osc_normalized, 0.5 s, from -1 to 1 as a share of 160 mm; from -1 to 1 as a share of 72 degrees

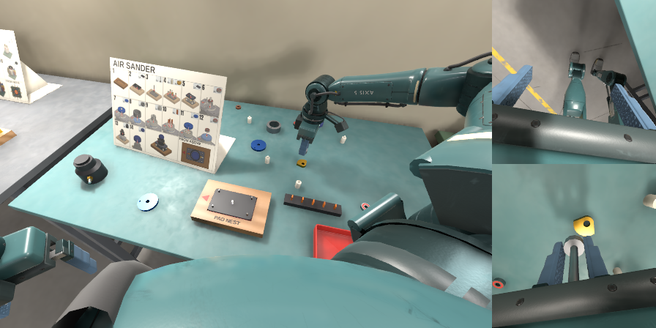R 427 -454 57, 0 -1 -100, -54 84 -1, 27. L 318 200 154, -1 0 -100, 0 -100 0, 110. Base. Head -30 48. Camera 98 -39 525, 58 -33 -74, -50 -87 0

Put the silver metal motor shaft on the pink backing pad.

[-0.077, 0.453, 0.062, 0.006, -0.001, 0.650, 1.00, 0.000, 0.000, 0.000, 0.000, 0.000, 0.000, -1.00, 0.000, 0.000, 0.000, 0.000, 0.000]
